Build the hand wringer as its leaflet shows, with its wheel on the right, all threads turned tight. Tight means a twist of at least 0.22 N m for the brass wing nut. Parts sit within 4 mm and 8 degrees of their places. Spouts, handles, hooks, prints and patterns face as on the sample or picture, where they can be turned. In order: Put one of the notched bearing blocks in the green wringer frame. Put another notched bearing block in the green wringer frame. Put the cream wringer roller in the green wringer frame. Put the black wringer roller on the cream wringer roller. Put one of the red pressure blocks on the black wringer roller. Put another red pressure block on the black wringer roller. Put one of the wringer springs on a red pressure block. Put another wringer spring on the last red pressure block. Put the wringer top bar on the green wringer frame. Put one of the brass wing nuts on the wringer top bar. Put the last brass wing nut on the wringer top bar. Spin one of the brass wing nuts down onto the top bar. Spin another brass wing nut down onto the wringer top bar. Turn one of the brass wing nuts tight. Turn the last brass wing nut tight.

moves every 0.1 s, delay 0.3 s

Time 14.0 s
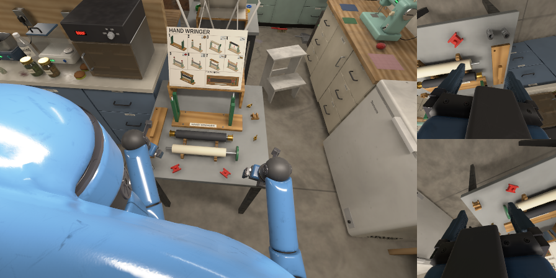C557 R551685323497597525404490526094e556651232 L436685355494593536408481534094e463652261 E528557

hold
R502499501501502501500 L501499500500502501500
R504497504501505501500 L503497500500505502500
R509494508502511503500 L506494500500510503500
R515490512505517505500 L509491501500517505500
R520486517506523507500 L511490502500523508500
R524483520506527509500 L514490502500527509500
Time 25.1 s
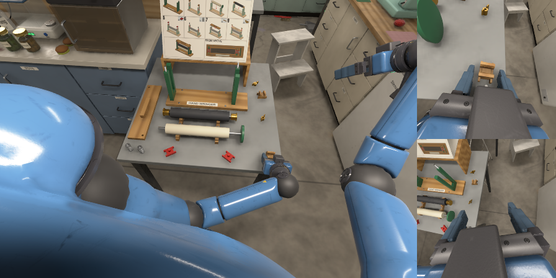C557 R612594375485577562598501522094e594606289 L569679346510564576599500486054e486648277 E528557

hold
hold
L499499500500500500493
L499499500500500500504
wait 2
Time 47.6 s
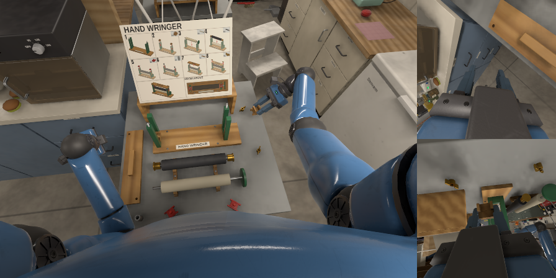C562 R557676385432571482526500403031e575619321 L392672338473584548539555426049e445651245 E493562

R500481500e500481500 Le503481495
R500481500e500481500 Le503481495
R500481500e500481500 Le502481496
R500482500e500481500 Le502481497
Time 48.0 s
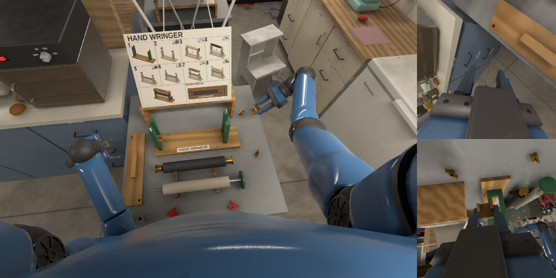C562 R557676385432571482526500403031e575620321 L392679338472584548539555426049e446652243 E493562

R500484500e500481500 Le502481497
R500485500e500480501 L500499500e501481497
R500487500e500481501 Le501482498
R500489500e500486500 Le501486498
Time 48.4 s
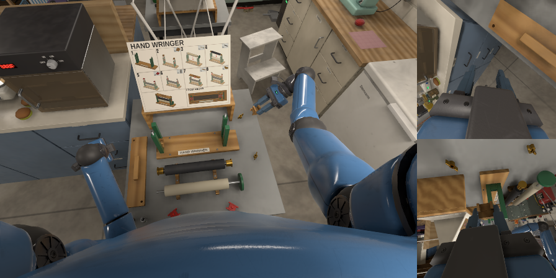C562 R557676385431571482526500403031e575620321 L392687338472583548539555426049e447652241 E493562

R500491499e500491499 Le501490499
R500493499e500494499
R500495500e500495500
R500496500e500498500
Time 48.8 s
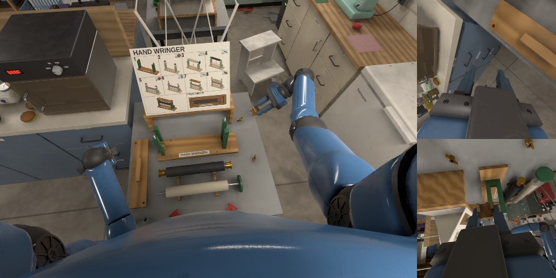C562 R557678385432571482526500403031e575618321 L392695338472583548539555426049e448651240 E493562

Re500500499
hold
R500500500
hold
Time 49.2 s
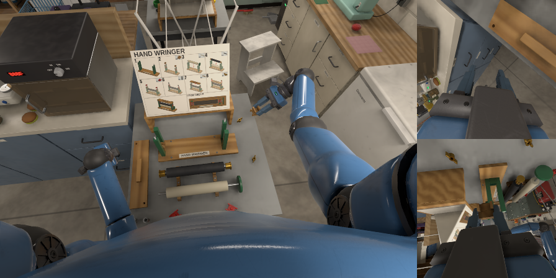C562 R557678385432571482526500403031e575618321 L392696338472583548539555426049e448651240 E493562

hold
R499499499503498500500
R498499499507495500500
R496499498512491500500
R494499497517487500500
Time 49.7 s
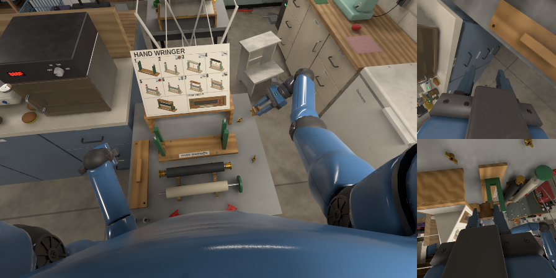C562 R557678385431570482526500403031e575618321 L392696338472583548539555426049e448651240 E493562

R493499496521484500500 L500499499
R492499496524481499500
R491499496525479498500
R491499495524479498500
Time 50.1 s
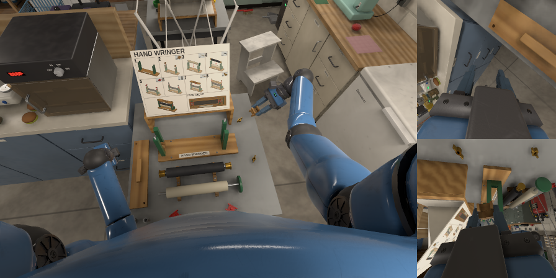C562 R555678384434574487541521411031e571626314 L392696338472583548539555426049e448651240 E493562

R491499495524479498500
R491499496524478497500
R492499496523478496500
R492498496523478495500
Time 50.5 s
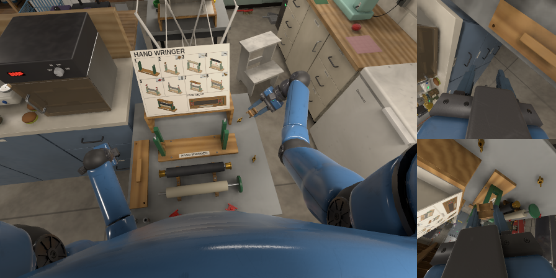C562 R551678382439579496566548442031e567634306 L392696337472583548539555426049e448651240 E493562

R491498496522477494500
R491498496522477494500
R491498496522477493500
R491498495521477493500
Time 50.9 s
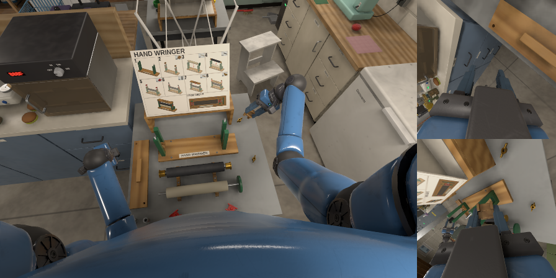C562 R548677380443582504581556481031e565637301 L392696337472583548539555426049e448651240 E493562

R491498495521477492500
R491498496521477491500
R491498495520476490500
R491497495519476490500
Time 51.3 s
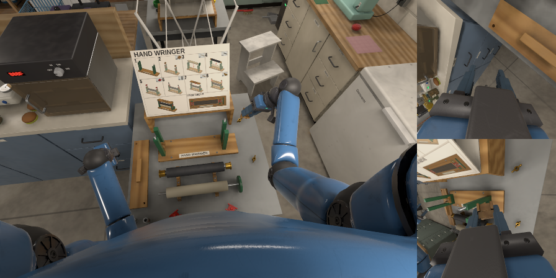C562 R544676378450585514583543534031e560643292 L392696337472583548539555426049e448651240 E493562

R490497496519476489500
R491497496519476488500
R491497495518476488500
R491497495518476487500
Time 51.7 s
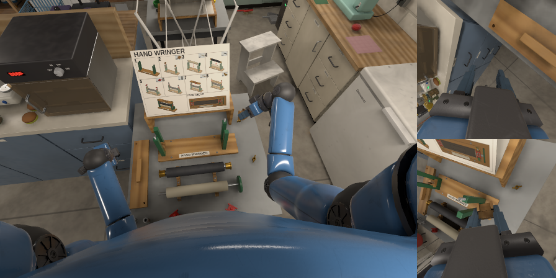C562 R540675377455587522571519568031e558645287 L392696337472583548539555426049e448651240 E493562

R491497495518476486500
R491497496517477486500
R491497496516477485500
R492497496516476484500
